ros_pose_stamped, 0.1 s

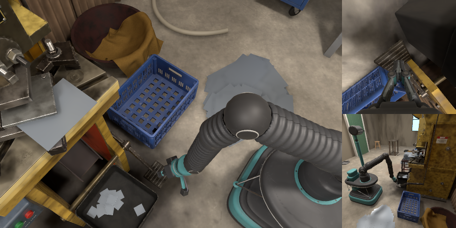R 548 268 204, 44 24 -87, 39 82 42, 0. Camera 376 523 1332, 24 -40 -89, -81 -58 4
pose: {position: {x: 0.5483, y: 0.2683, z: 0.2037}, orientation: {x: 0.244, y: 0.935, z: 0.179, w: 0.187}}
gripper: {position: 0.0000}

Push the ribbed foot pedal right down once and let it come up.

pose: {position: {x: 0.5442, y: 0.2682, z: 0.1965}, orientation: {x: 0.244, y: 0.935, z: 0.179, w: 0.187}}
